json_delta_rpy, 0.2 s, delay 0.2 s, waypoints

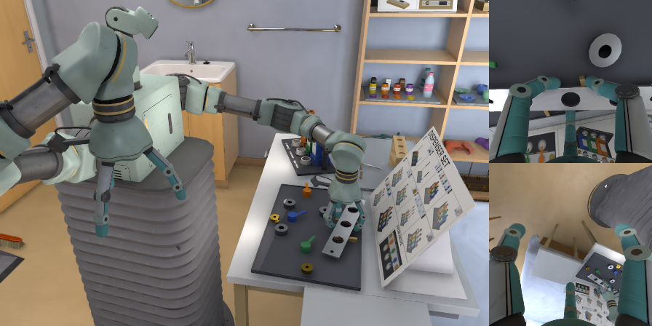R 279 -419 1175, 0 0 -100, 0 100 0, 142, tips 0 -82 147, 71 41 147, -71 41 147. L 606 94 826, 0 0 -100, -31 95 0, 54, tips 0 34 146, 25 -12 145, -38 -22 146. Base. Camera 635 -894 1537, -27 84 -47, 95 30 -2

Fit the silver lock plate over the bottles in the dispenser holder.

{"right": {"position": {"x": -0.2, "y": 0.6, "z": 0.3}, "rotation": {"roll": -0.1, "pitch": 0.0, "yaw": 0.0}, "thumb": {"thumb_x": 0.0, "thumb_y": 0.1, "thumb_z": 0.0}}, "left": {"position": {"x": -0.3, "y": -0.5, "z": 1.7}, "rotation": {"roll": 0.3, "pitch": -0.1, "yaw": 0.3}, "grip": 0.28, "thumb": {"thumb_x": 0.0, "thumb_y": -7.2, "thumb_z": -1.7}, "index": {"index_x": -8.3, "index_y": -0.5, "index_z": -2.0}, "middle": {"middle_x": 11.0, "middle_y": 4.1, "middle_z": -2.0}}, "base": {"forward": -0.1, "left": 0.0, "turn_left": 0.0}}
